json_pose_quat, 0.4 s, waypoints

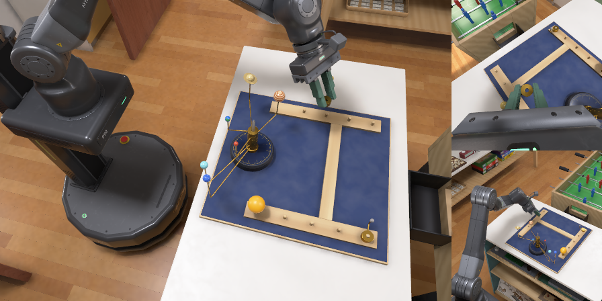R 750 87 149, 49 -30 -82, -54 -84 -1, 25. Camera 682 -452 758, -18 48 -86, 96 28 -4
{"arm": {"position": [0.750, 0.087, 0.149], "rotation": [0.081, 0.916, -0.267, 0.290], "gripper": 0.025}}

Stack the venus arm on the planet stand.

{"arm": {"position": [0.623, -0.007, 0.198], "rotation": [0.125, 0.867, -0.399, 0.270], "gripper": 0.000}}
